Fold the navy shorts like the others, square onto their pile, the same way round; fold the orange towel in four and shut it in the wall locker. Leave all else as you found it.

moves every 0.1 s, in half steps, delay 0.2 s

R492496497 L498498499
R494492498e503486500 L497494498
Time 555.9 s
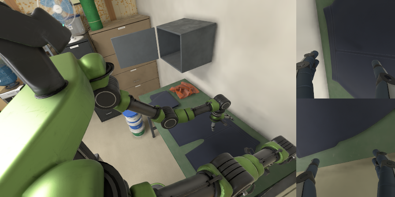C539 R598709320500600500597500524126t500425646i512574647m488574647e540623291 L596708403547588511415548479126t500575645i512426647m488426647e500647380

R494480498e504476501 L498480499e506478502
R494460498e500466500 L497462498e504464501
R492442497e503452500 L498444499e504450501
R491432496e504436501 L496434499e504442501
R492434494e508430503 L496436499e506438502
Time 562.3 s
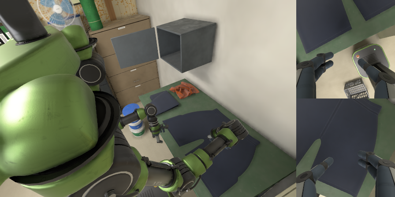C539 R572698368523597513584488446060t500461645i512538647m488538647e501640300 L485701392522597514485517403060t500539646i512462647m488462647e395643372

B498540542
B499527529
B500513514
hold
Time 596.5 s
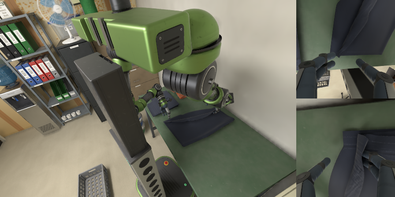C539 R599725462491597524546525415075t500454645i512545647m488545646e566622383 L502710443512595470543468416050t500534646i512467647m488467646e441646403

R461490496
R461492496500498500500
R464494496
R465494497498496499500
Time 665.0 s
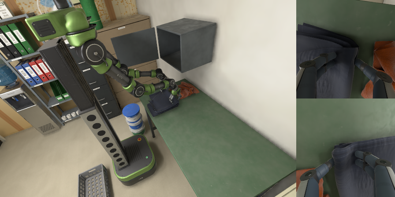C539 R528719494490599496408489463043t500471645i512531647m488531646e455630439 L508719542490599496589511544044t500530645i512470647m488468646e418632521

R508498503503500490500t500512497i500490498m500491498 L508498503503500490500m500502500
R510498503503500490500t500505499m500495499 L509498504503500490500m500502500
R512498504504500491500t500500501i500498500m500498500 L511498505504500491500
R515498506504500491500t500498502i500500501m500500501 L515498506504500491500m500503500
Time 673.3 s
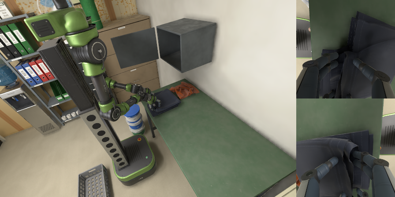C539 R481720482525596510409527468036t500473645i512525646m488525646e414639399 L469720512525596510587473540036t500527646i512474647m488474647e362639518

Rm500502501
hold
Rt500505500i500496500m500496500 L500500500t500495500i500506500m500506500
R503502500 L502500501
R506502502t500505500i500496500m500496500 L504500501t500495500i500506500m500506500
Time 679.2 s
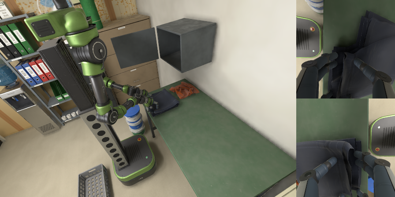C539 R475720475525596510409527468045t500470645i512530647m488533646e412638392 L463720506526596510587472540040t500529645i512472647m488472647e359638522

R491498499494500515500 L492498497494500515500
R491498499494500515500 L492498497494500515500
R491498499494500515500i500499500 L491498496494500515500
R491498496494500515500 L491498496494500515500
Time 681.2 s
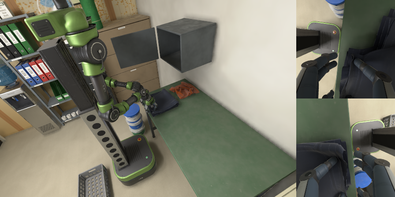C539 R469720473495600498406494466041t500470645i512528647m488528647e413639398 L456721504494600498591506541040t500529645i512472647m488472647e364639518

R498468499 L500464500
R503462502 L504462501501500498500
R508460503501500498500 L509462501
R515462506501500496500 L516462505501500496500
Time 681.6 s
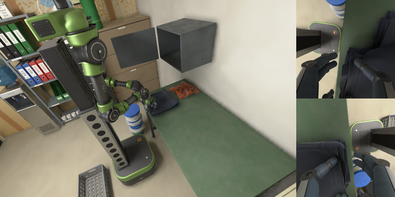C539 R468717473494600498406493466040t500472646i512528647m488528647e412639397 L456717504494600497591507541040t500530645i512472647m488472647e363639518

R521462508502500494500 L521462508502500494500
R526464509503500492500t500499500 L525464511503500492500
R526468509503500492500 L525468511503500492500
R521476508503500492500t500498500 L521476508503500492500
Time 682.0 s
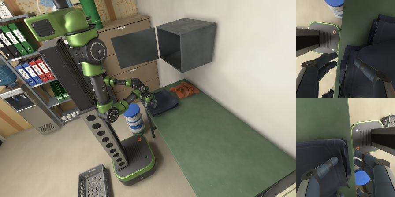C539 R471710474496600498406496466039t500473646i512528647m488528647e412639397 L459710505496600498591504541040t500530645i512472647m488472647e363639518

R514482508 L514484505
L506490502
hold
L500498500
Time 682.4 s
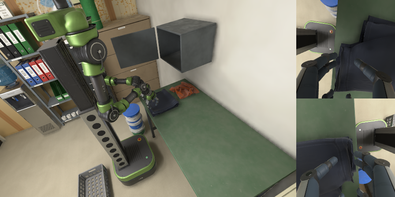C539 R475707475499600500406499466040t500471646i512528647m488528647e412639398 L463707506500600500591500541040t500530645i512472647m488472647e363639518

hold
hold
R504500501 L502500504500496500500
R512500504501498498500 L509500509501492498500
R526500509 L520500520
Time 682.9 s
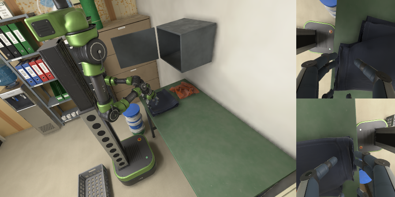C539 R475706476500600500406500466041t500471646i512528647m488528647e412639398 L463706506500600500591500541040t500530645i512472647m488472647e363639518

R538498516501498496500 L532498528
R555498523 L545498540502498497500
R566500528501498496500 L556500549
R578500532501500496500 L563500556502500494500
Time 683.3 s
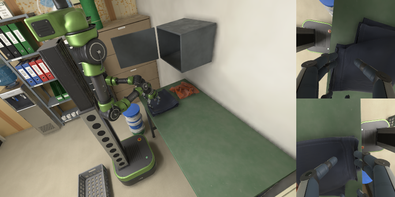C539 R480706478501600501406501465041t500471646i512528647m488528647e413640400 L467706510501600500589499545040t500530645i512472647m488472647e366639517

R580500533502500494500 L566500558
R580500533502500494500 L565500557502500494500
R576500531 L563500556504500495500
R573500529504500495500 L558500553504500495500
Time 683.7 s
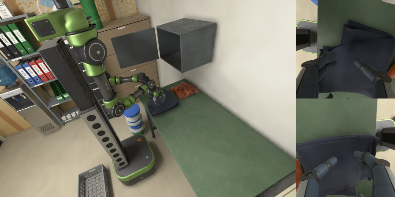C539 R493706483503600501406503465041t500471646i512528647m488528647e419640409 L478706519503600501589497545040t500530645i512472647m488472647e373640514

R570500529504500495500 L557500551504500495500
R567500527 L555500547502500494500
R564500527501500496500 L553502546
R559502524501500496500 L550502544501500496500
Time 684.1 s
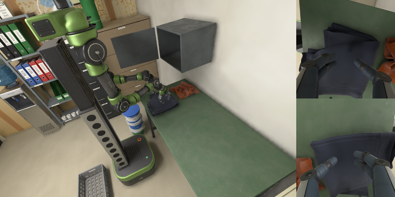C539 R507707489506600503407506465041t500471646i512528647m488528647e428640419 L489707529506600503589494545040t500530645i512472647m488472647e385640514

R555502523501500496500 L548502540502500497500
R552502521501500496500 L544502535502500497500
R547502520 L541502532502500497500
R544502517502500497500 L536502529
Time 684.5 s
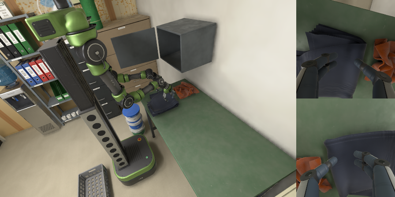C539 R516707493507600503407508465041t500471646i512528647m488528647e434639424 L497707536508600503589492545040t500530645i512472647m488472647e391640515

R540504517 L533502526
R535504513 L529504524501500498500
R532502514501500498500 L527504520
R527504510 L527504514
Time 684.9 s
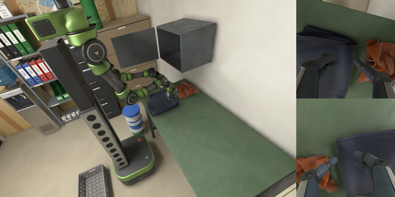C539 R524708496509600504407509465041t500471646i512528647m488528647e440637429 L504708541509600504589491545040t500530645i512472647m488472647e398639517

R523504509 L522504511
R520506507 L519506509
R517508507 L515508506
R514514505 L512512507
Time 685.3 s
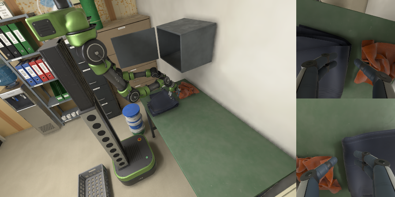C539 R529709498509600504407510465041t500471646i512528647m488528647e444635433 L508709544509600504589490544040t500530645i512472647m488472647e403637518

R512516504 L512514504
R510518503 L509518504
R509518501 L508520503
R508518503 L509518504
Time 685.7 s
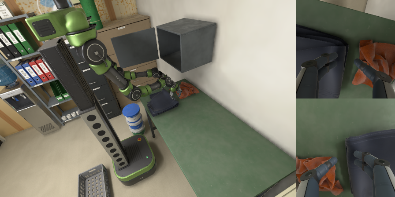C539 R532712499509600504407510465041t500471646i512528647m488528647e447633435 L511711545509600504589490544040t500530645i512472647m488472647e407636519

R508518503 L510516503
R508518503 L510516503
R510514503 L510516503
R510514503 L509514504
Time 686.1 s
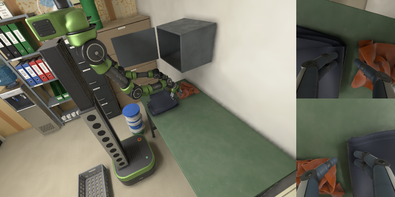C539 R533715500509599504407510465041t500471646i512528647m488528647e450632437 L513715546509600504589490544040t500530645i512472647m488472647e410635520

R508514503 L508514503
R508512503 L506512502
R506508502 L506508502
R503506500 L503506500
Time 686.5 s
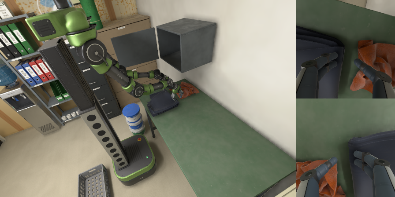C539 R535718501509599504407510465041t500471646i512528647m488528647e454630440 L515718546509600504589490544041t500530645i512472647m488472647e414634521

R502504501 L502506501m500501500
R500504500
L500502500
R498496499 L500494500
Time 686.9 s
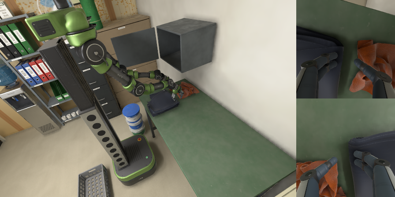C539 R536719501509600504407510465041t500471646i512528647m488529647e455629441 L515719547509600504589490544041t500530645i512472647m488471647e415633521

R498488499i500499500m500499499 L498486499
R497476498 L497474498
R497464498 L495464496m500501500
R492456497 L494456495501500498500
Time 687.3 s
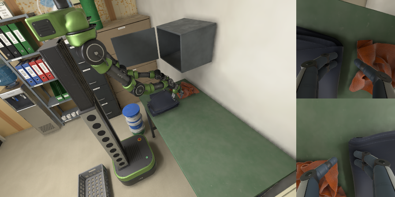C539 R536717501509600504407510465040t500471646i512528647m488528646e454630440 L515717547509600504589490544041t500530645i512472647m488472647e414634521

R489454495501500498500 L491454496
R483454493501500496500m500501501 L485454494501500496500
R477454491501500496500 L477456491501500496500
R471456489502500494500 L471456489502500494500
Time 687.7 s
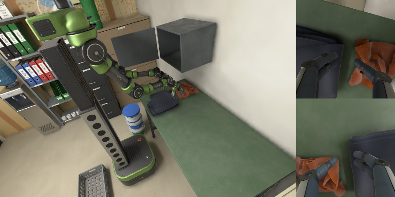C539 R535710500510599504407511465040t500471646i512528647m488528646e450632437 L514710546510599504589489544040t500530645i512472647m488472647e410635520

R466458485502500494500 L465458487502500494500
R466462485503500492500 L465462487503500492500
R469468488 L469468488
R477476491502500494500 L477476491502500494500
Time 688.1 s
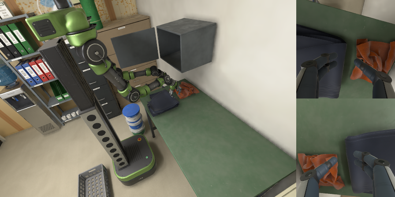C539 R531704499513599505407514465041t500471646i512528647m488529647e445635433 L510704545513599505589486544040t500530645i512472647m488472647e404637518

R485484494 L485484494
hold
hold
hold
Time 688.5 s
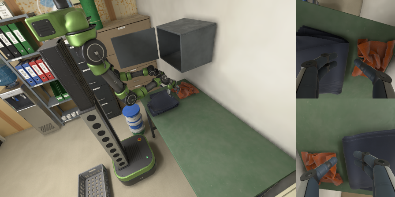C539 R527700497516598506408518465041t500471646i512528647m488529647e439637429 L506700543516598506588483544040t500530645i512472647m488472647e397639517

R497498498502502501500t500501500i500499500m500498500 L497498498500498500500t500502500i500498500m500498500
R495498496502504501500 L494498498500496500500
R494498495502508501500 L488498499498494499500m500498500
R490498493503512500500 L483498500498490499500
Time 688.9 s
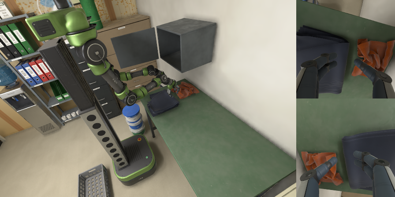C539 R527700497516598507408517466039t500471646i512527647m488527647e439637428 L506700543516598506588483545043t500531645i512471647m488471647e396639517

R490500490504516501500 L477498498498486496500
R487500488506520502500 L471498499498482496500
R483500485506526502500 L464498498496478495500
R479500482508530503500 L458498499495474496500
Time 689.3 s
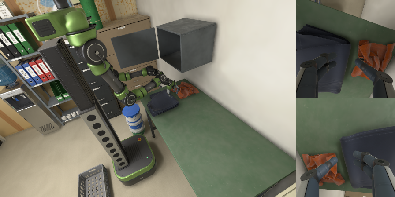C539 R525700496516598508405517474038t500472646i512527647m488527647e438638428 L503700543517598506584482551044t500531645i512470647m488470647e393640516

R478498479509534501500 L454500499494470495500
R477500478510536503500 L452498497495468494500
R477500478509538504500 L450500498495466494500
R475500479509538504500 L450498498495466494500
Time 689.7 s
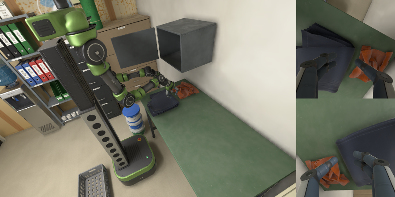C539 R522700493516598510402517494038t500472646i512527647m488527647e435638425 L496700543519598506574482565044t500531645i512470647m488470647e387640515

R475500479509538504500 L448498499495466494500
R477500478509538504500 L448500499494466495500
R477500478509538504500 L448498499492466494500
R475500479509538504500 L450500498492468494500
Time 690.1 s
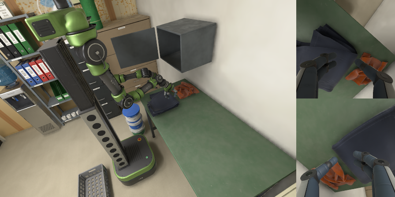C539 R519700490516598511402514514038t500472646i512527647m488527647e433639424 L488700543521597507561481577044t500531645i512470647m488470647e381640514

R475500479509538501500 L450498498495468494500
R475500479509538501500 L450500498495468494500
R475500477509538504500 L448498499495466494500
R477500478509538504500 L450498498495466494500
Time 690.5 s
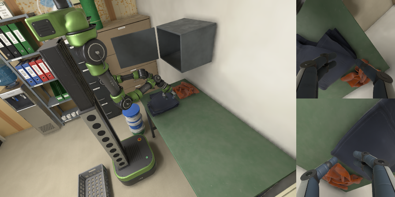C539 R514700486517598514408511539038t500472646i512527647m488527647e430639422 L479700543524597507542483589044t500531645i512470647m488470647e373640513

R477500478509538504500 L450500498494466495500
R475500479509538504500 L450500498494466495500
R475500479509538504500 L450500498492466494500
R475500479510538503500 L450498498495466494500
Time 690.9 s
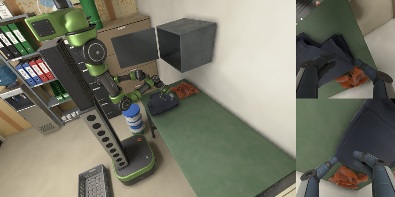C539 R511701483518597515419506559038t500472646i512527647m488527647e429640420 L471700543526596508522486596044t500531645i512470647m488470647e367640513

R475500479510536503500 L451498499495468494500
R477500481509534504500 L454500499494470495500
R480500480508530503500 L458500499494474495500
R483500483506528502500 L464500498495476496500
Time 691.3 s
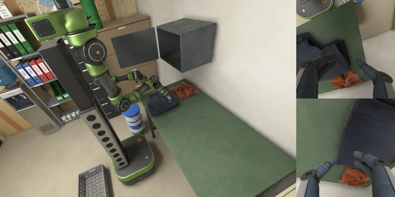C539 R507701480520597517432501573038t500472646i512527647m488527647e427640419 L463700543528596510505488599044t500531645i512470647m488470647e362639513

R485500487506522502500 L471498499497482498500
R489500492503518502500 L477498498497486498500
R492500494503512502500 L484498498498490499500
R494500495502508501500 L488500499498492499500
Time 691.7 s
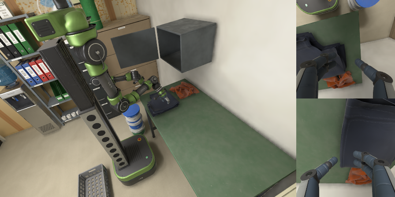C539 R504701477521596518445497583038t500472646i512527647m488527647e426640417 L457699543529595511491491599044t500531645i512470647m488470647e358638512

hold
hold
R498498499 L497500498
hold
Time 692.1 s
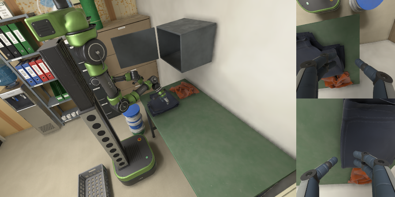C539 R504701477521596517448496585038t500472646i512527647m488527647e426640417 L456700542529595511487492599044t500531645i512470647m488470647e357638512

hold
hold
L498498499
R500498497
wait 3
B500499500
B503491498
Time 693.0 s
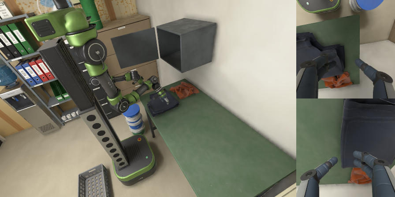C539 R504701476521596517448496585038t500472646i512527647m488527647e426640417 L456700542529595511487492599044t500531645i512470647m488470647e357638512

B508478494
B514463489
B517452486
B519448485
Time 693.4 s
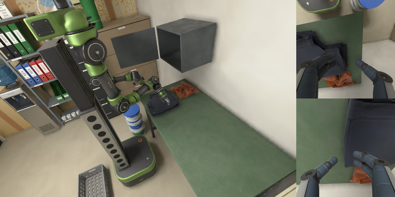C539 R509700469522596516449497586038t500472646i512527647m488527647e431640410 L462700536529595510489493599044t500531645i512470647m488470647e363638506

B517451487
R496498502 B514462489
B508477493
B505492497
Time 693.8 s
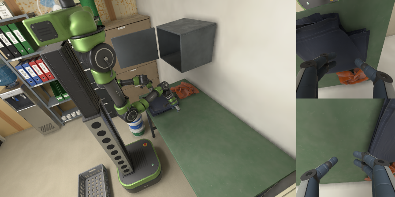C539 R524702447521596517453495588038t500472646i512527647m488527647e441640395 L480700516529595510493492599044t500531645i512470647m488470647e377638494

B510497498
B523493496
B537486492
B546481490
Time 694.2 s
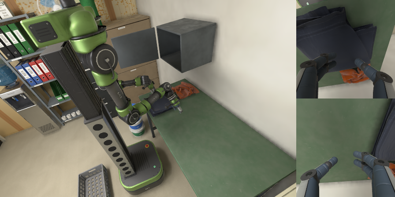C539 R527700445523596516453496588038t500472646i512527647m488527647e446640390 L483699514530595509494492600044t500531645i512470647m488470647e382637489

B551479489
B550479489
B544482490
B533487493
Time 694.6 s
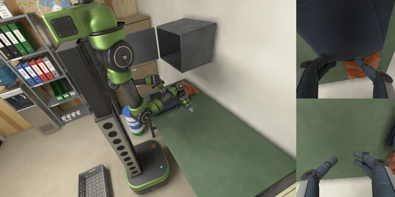C539 R554702438522596516457495590038t500472646i512527647m488527647e469640387 L513700508529595509497492600044t500531645i512470647m488470647e410638488

B520492496
B507497498
hold
hold
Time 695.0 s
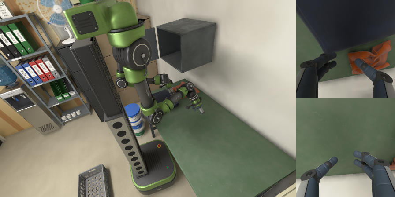C539 R564701435523596515458496591038t500472646i512527647m488527647e478640385 L523700506529595508498492600044t500531645i512470647m488470647e420637488

hold
hold
hold
hold
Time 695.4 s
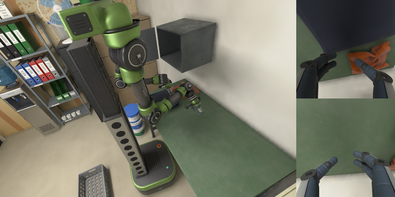C539 R562701435523596515458496591038t500472646i512527647m488527647e478640385 L522699506530595508498492600044t500531645i512470647m488470647e420638487

hold
hold
hold
hold
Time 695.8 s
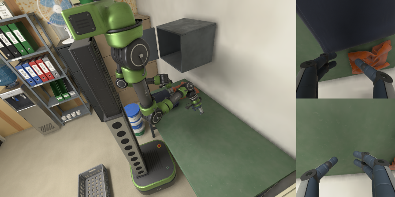C539 R563701435523596515458496591038t500472646i512527647m488527647e479640385 L523700506530595508498492600044t500531645i512470647m488470647e421638487

hold
hold
L498498499
hold
